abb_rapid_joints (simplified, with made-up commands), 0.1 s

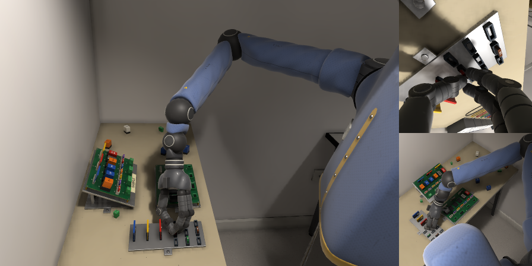R joints 91 31 -112 116 -41 10 7, 567 87 37, -24 52 -82, -93 12 35, 0, tips 0 -9 176, 15 9 178, -15 6 176. Torso joints 703. Base. Camera 312 745 748, 25 -84 -47, -94 -32 7
MoveAbsJ [91.3,30.5,-111.9,116.0,-40.6,9.9,6.8], v10, fine, tool0;
g_MoveTo 0.0;
Set_thumb [0.0,-8.5,175.6];
Set_index [15.2,9.3,178.2];
Set_middle [-15.2,5.8,176.4];
Set_torso [702.7];
Set_base [0.0,0.0,0.0];

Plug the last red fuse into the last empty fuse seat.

Set_thumb [0.0,0.5,171.6];
Set_index [15.2,-1.7,174.2];
Set_middle [-15.2,1.5,173.8];
